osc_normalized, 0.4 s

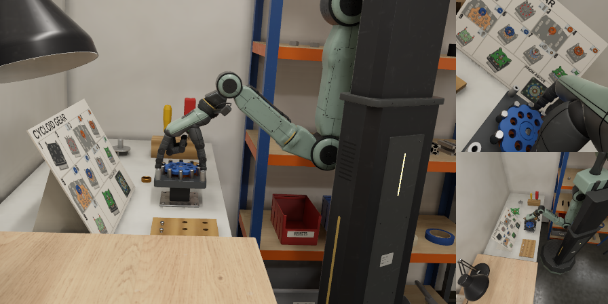R 257 384 107, -1 1 -100, 45 89 0, 74, tips 20 -7 149, 19 119 150, 8 53 79, -13 50 71. Base. Camera -864 949 487, 81 -52 -26, -52 -85 7

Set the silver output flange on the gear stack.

[0.000, 0.000, 0.011, 0.000, 0.000, 0.000, -0.35, -0.001, 0.007, 0.001, 0.000, 0.002, 0.005, 0.000, -0.001, 0.034, 0.000, -0.006, 0.035, 0.000, 0.000, 0.000]
